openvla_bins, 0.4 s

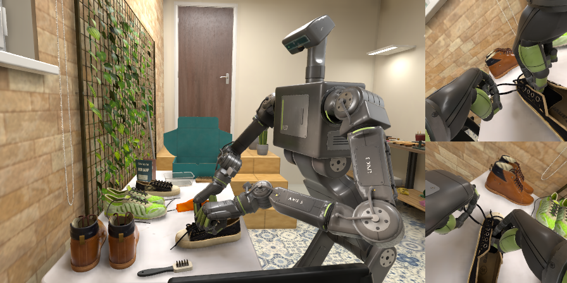R -21 279 902, 7 99 -9, -99 6 -13, 0, tips 14 37 124, 16 57 125, 6 43 73, -10 41 64, -22 39 58. L -30 281 812, -45 88 17, 89 43 16, 0, tips 18 -36 106, 20 -50 108, 6 -44 66, -10 -42 59, -22 -41 54. Base. Camera 467, 2 -99 -13

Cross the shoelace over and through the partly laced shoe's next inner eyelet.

131 128 125 114 139 140 22 129 127 128 128 131 128 128 128 128 128 128 129 128 128 129 126 130 129 134 155 130 0 128 128 128 128 128 128 128 128 128 128 128 128 128 128 128 128 128 128
